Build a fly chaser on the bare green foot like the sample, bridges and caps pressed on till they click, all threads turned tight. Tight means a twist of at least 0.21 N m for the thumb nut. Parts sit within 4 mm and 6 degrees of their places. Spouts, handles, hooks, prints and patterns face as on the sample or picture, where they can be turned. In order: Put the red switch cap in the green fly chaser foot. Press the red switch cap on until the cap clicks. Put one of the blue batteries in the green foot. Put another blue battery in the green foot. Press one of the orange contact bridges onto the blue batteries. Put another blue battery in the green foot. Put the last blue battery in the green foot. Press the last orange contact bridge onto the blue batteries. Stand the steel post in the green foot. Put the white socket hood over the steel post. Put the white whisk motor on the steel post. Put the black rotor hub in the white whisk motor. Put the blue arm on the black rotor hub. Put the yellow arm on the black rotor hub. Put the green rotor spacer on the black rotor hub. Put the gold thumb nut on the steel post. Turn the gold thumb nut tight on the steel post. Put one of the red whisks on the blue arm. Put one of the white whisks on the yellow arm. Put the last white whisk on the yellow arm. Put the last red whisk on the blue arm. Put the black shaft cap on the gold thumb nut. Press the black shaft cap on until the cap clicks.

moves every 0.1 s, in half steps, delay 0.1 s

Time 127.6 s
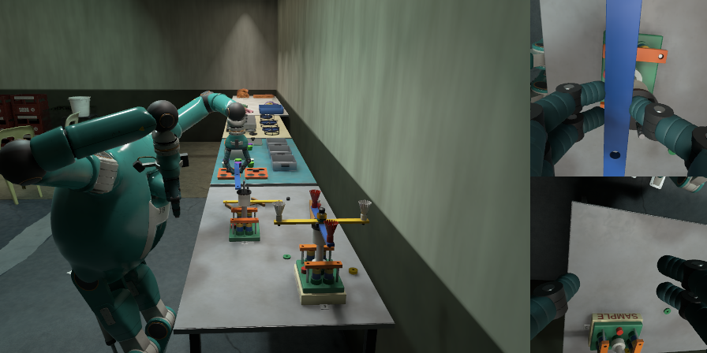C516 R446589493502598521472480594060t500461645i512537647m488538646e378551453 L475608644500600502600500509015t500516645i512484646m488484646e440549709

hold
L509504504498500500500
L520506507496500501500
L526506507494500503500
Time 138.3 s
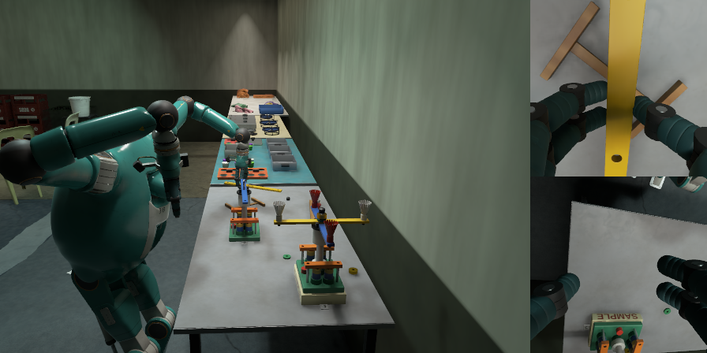C516 R446589493502598521472480594060t500461645i512537647m488538646e378551453 L477644709499600501534500594014t500517645i512486646m488486646e411556723

L502460491500536500500
L502460491500538500500
L502462489500538500500
L504462487500536500500
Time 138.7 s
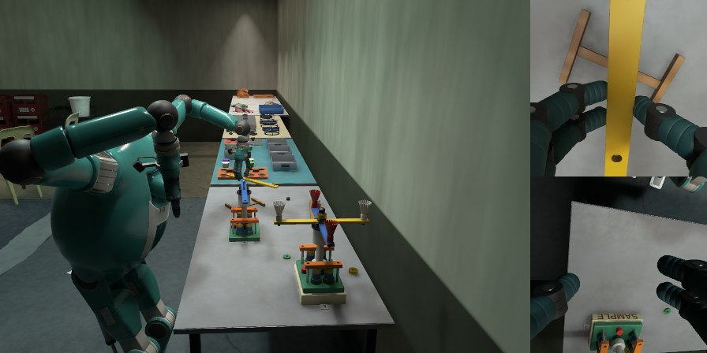C516 R446589493502598521472480594060t500461645i512537647m488538646e378551453 L478635708499600501559500581014t500517645i512486646m488486646e408554723

L506462487500536500500
L506462487500536500500
L503462485500536500500
L505464481500536500500
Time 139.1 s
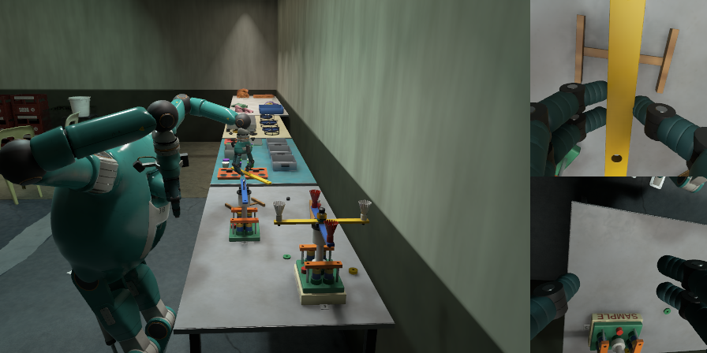C516 R446589493502598521472480594060t500461645i512537647m488538646e378551453 L478626705500600501579499561014t500517645i512486646m488486646e408554723

L506466479498536500500
L506466479498536500500
L508468476500536500500
L507470472500538500500
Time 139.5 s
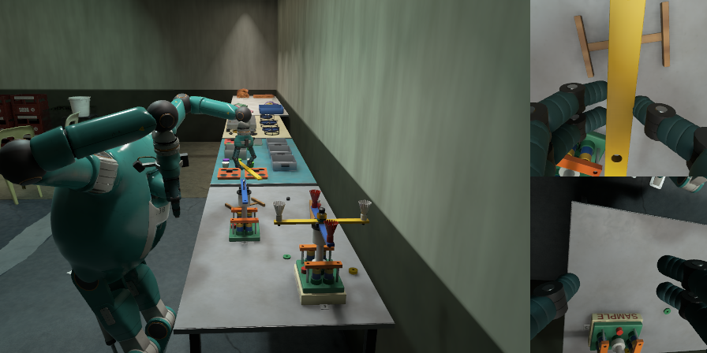C516 R446589493502598521472480594060t500461645i512537647m488538646e378551453 L479618700500600500593500537014t500517645i512486646m488486646e408553723

L509474470500538500500
L509476470500536500500
L510478468498536500500
L510480466498536502500
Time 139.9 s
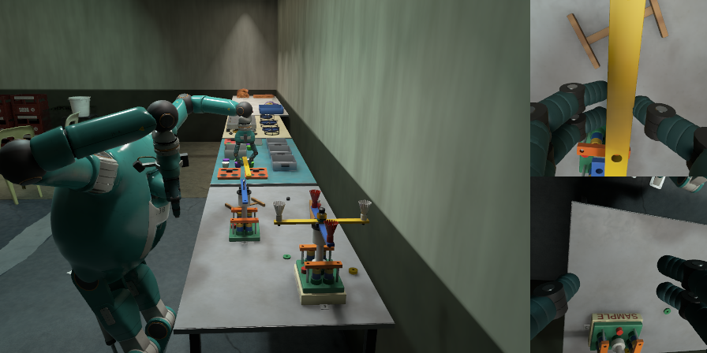C516 R446589493502598521472480594060t500461645i512537647m488538646e378551453 L481612694501600500600499509014t500517645i512486646m488486646e412553722

L510484464500536500500
L511488461500536500500
L511490461500536500500
L511492461498536500500
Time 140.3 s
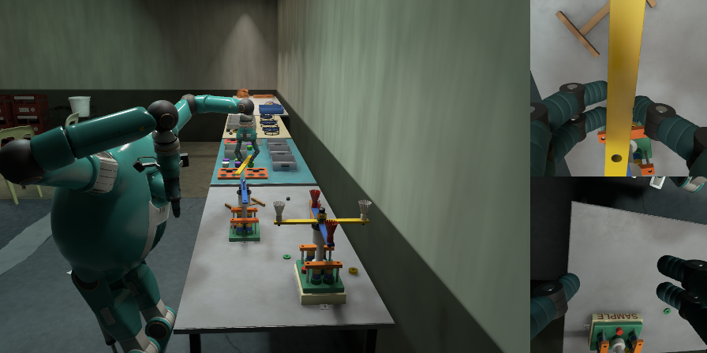C516 R446589493502598521472480594060t500461645i512537647m488538646e378551453 L483609686500600500598500481014t500517645i512486646m488486646e417554721

L511494461498538500500
L511496461500538500500e528496489
L511496461500536500500
L511494459498536500500
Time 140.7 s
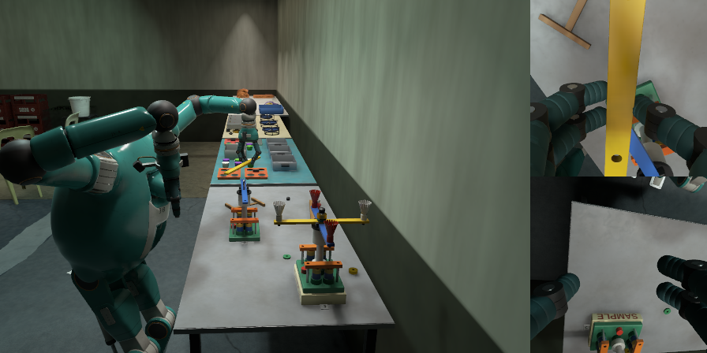C516 R446589493502598521472480594060t500461645i512537647m488538646e378551453 L485608678500600500589500454014t500517645i512486646m488486646e424554719

L509496460498536502500
L511496461500536500500
L511496461500536500500
L511496461500538500500
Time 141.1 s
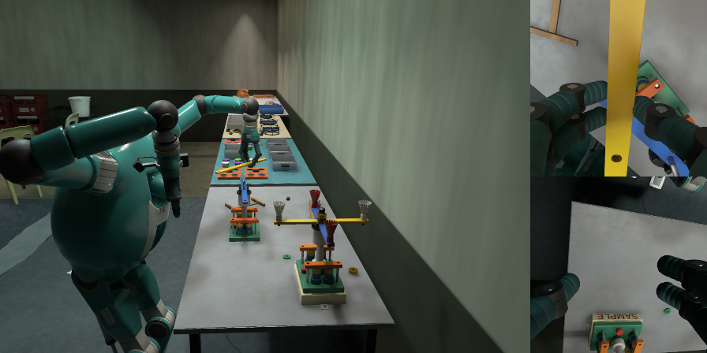C516 R446589493502598521472480594060t500461645i512537647m488538646e378551453 L488607669499600499573500432014t500517645i512486646m488486646e431554716

L511496461500538500500
L511498461500536500500
L511498459498536500500e531496480
L511498459498536500500
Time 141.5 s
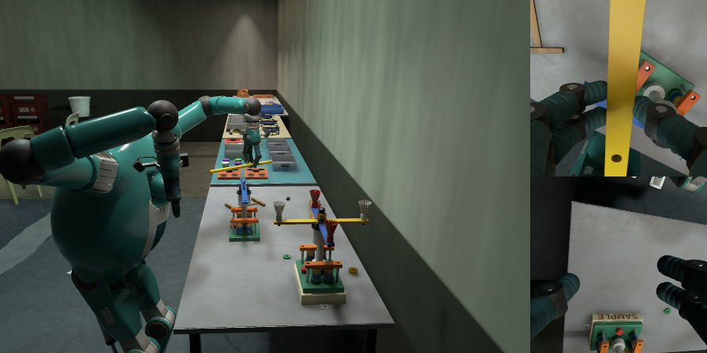C516 R446589493502598521472480594060t500461645i512537647m488538646e378551453 L490606660499600500551500414014t500517645i512486646m488486646e438555713

L511498459500536500500
L512502455500536502500
L514504446500536502500
L514508444500530500500
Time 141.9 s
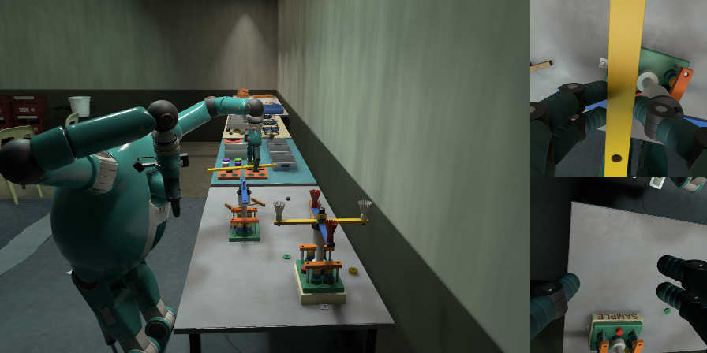C516 R446589493502598521472480594060t500461645i512537647m488538646e378551453 L493606651498600499525500403014t500517645i512486646m488486646e445555708

L512514455500518500500
L507516470500508500500
L504512487
hold
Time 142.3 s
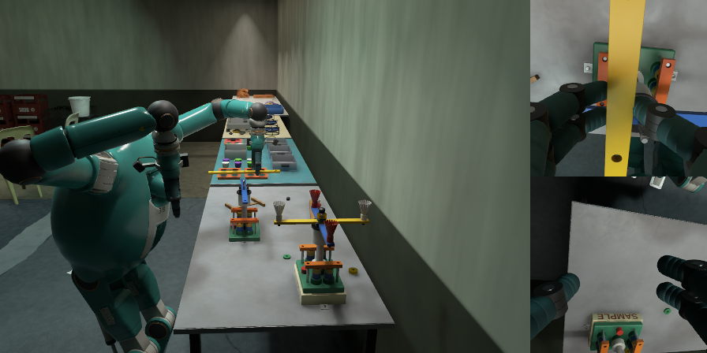C516 R446589493502598521472480594060t500461645i512537647m488538646e378551453 L495608641498600500510500400014t500517645i512486646m488486646e453556702

hold
L498502490
L498506480502500500500
L499506474
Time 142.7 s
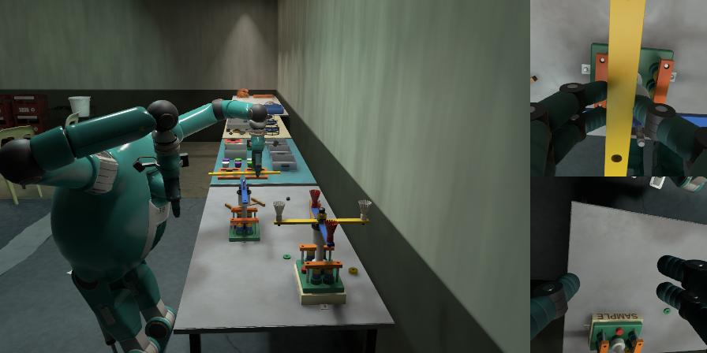C516 R446589493502598521472480594060t500461645i512537647m488538646e378551453 L495609640498600500510500400014t500517645i512486646m488486646e453557701

L499506474502500500500
L501508482
L500508490
L499514494e503498495
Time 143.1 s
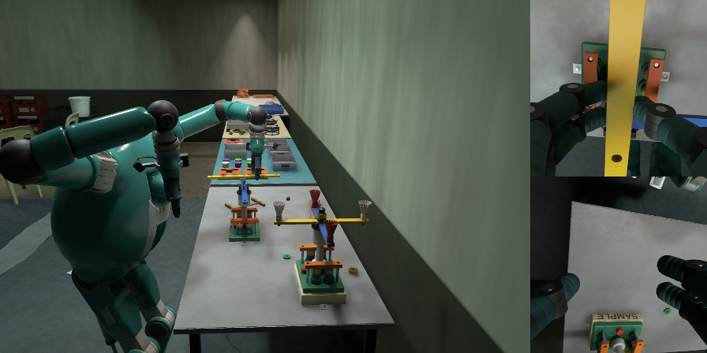C516 R446589493502598521472480594060t500461645i512537647m488538646e378551453 L495611635499600502509502400014t500517645i512486646m488486646e457557698

L500518498
L500512500
hold
hold
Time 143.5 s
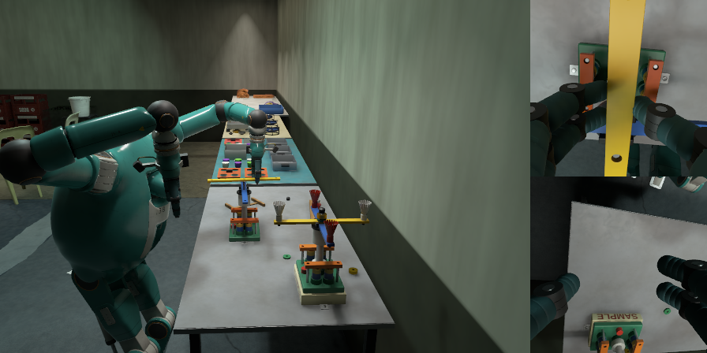C516 R446589493502598521472480594060t500461645i512537647m488538646e378551453 L495614634499600502509502400014t500517645i512486646m488486646e457557697

hold
L500514500
L498530500
L498536502
